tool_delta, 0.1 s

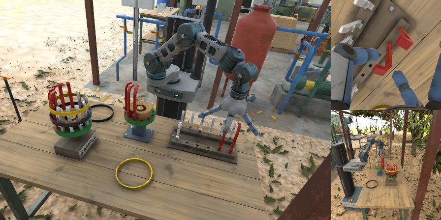R 332 545 713, 0 100 1, -37 1 -93, 40, tips 0 -28 157, 124 0 139, 0 30 157, -124 0 138. Base. Camera 714, 6 56 83, 99 -10 0

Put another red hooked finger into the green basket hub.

R501505509500500500492t500505500i501500500m500496500r500500501 B500500500
